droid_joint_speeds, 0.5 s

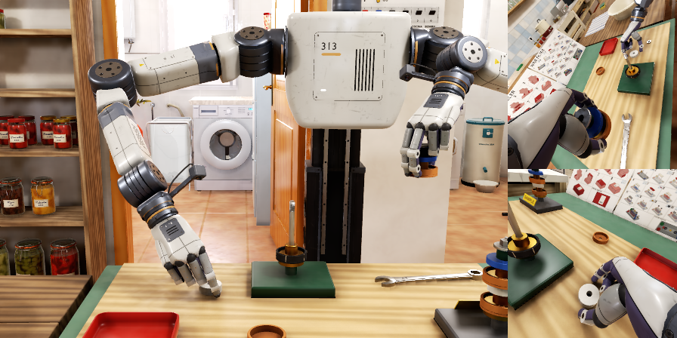R joints 56 69 -91 96 116 -23 -19, 482 -282 29, -17 39 -91, 91 41 0, 37, tips 15 11 124, 15 82 125, 7 44 71, -10 40 62, -22 40 56. L joints 59 53 -60 138 58 -77 38, 408 106 235, 0 0 -100, -76 66 0, 51, tips 15 -13 125, 24 -79 126, 6 -79 126, -10 -43 56, -22 -42 51. Torso joints 728. Base. Camera 1378 -158 423, -98 -5 -20, -5 100 0

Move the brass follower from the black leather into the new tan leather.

[0.29, 0.09, -0.06, 0.33, -0.48, -0.11, 0.67, 0.62, 0.000, 0.000, 0.000, 0.000, 0.000, 0.000, -0.002, 0.000, 0.000, 0.000, 0.000, 0.008, 0.000, -0.002, 0.002, 0.00, 0.00, 0.00, 0.00, 0.00, 0.00, 0.00, 0.62, 0.000, 0.000, 0.000, 0.000, 0.000, 0.000, 0.000, 0.000, 0.000, 0.000, 0.000, 0.000, 0.000, 0.000, 0.000, 0.000, 0.000, 0.000, 0.000]
